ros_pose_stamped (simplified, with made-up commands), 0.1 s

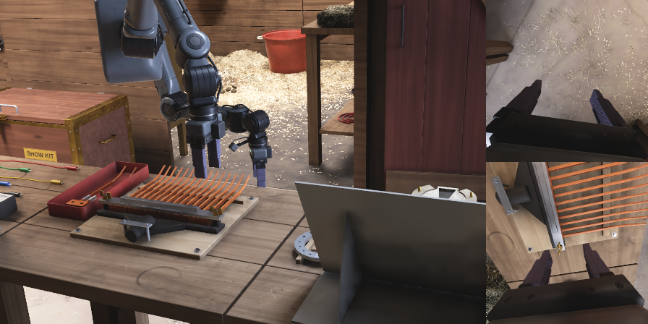R 189 -725 1008, 0 0 -100, 51 86 0, 60. L 385 -72 699, 0 0 -100, 0 100 0, 94. Base. Camera 143 -2182 1561, 8 93 -35, 99 -11 -6
right_pose: {position: {x: 0.1894, y: -0.7252, z: 1.0077}, orientation: {x: 0.266, y: 0.964, z: 0.000, w: 0.001}}
right_gripper: {position: 0.0602}
left_pose: {position: {x: 0.3852, y: -0.0722, z: 0.6991}, orientation: {x: 0.000, y: 1.000, z: 0.000, w: 0.000}}
left_gripper: {position: 0.0940}
base: {forward: 0.0000, left: 0.0000, turn_left: 0.000}

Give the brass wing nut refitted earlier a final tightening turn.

finished: true
